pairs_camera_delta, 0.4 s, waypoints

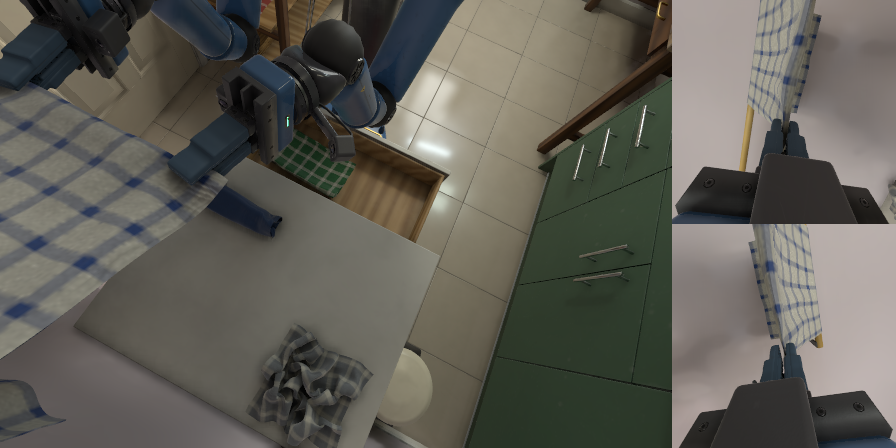R -314 -139 301, -27 87 -42, 11 -40 -91, 7. L -135 -49 288, -59 70 -39, -15 38 91, 9. Base. Camera 1521, 8 -30 -95

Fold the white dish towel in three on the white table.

R: position x=+24 y=-52 z=-2 rotation rx=+10.3 ry=+2.4 rz=-0.9 grip=-3 | L: position x=+27 y=-52 z=-2 rotation rx=+8.1 ry=+6.4 rz=-0.2 grip=-4 | base forward=+0 left=+0 turn_left=+0.0
